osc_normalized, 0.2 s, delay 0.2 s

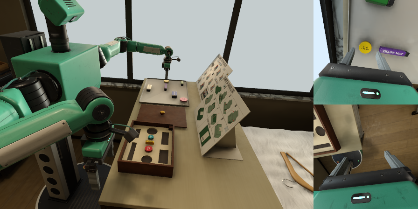R 405 -393 1033, 0 0 -100, 9 -100 0, 110. L 432 764 886, 1 0 -100, 11 -99 1, 63. Base. Camera 608 -749 1469, -14 86 -49, 98 19 4

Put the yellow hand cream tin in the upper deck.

[0.000, 0.000, 0.000, 0.000, 0.000, 0.000, -1.00, 0.005, 0.009, -0.121, 0.000, 0.000, 0.000, -0.15, 0.000, 0.000, 0.000]
